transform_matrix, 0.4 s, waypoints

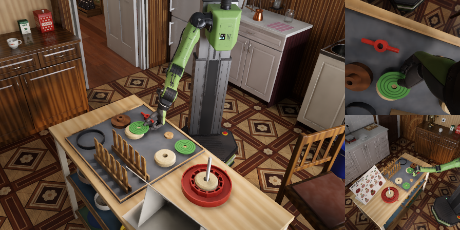R 553 -502 51, 24 -85 -47, -13 45 -88, 12, tips 15 34 125, 24 61 125, 6 61 126, -10 40 66. Base. Camera 1867 -539 1093, -80 11 -59, 11 99 3
matrix: -0.961 -0.130 0.243 0.553 -0.276 0.452 -0.848 -0.502 0.001 -0.883 -0.470 0.051; gripper: 0.012; thumb: 0.015 0.034 0.125; index: 0.024 0.061 0.125; middle: 0.006 0.061 0.126; ring: -0.010 0.040 0.066
base: 0.000 0.000 0.000

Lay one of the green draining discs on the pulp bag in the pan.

matrix: -0.961 -0.130 0.244 0.553 -0.276 0.453 -0.848 -0.502 0.000 -0.882 -0.471 0.051; gripper: 0.000; thumb: 0.015 0.041 0.124; index: 0.023 0.057 0.125; middle: 0.006 0.054 0.125
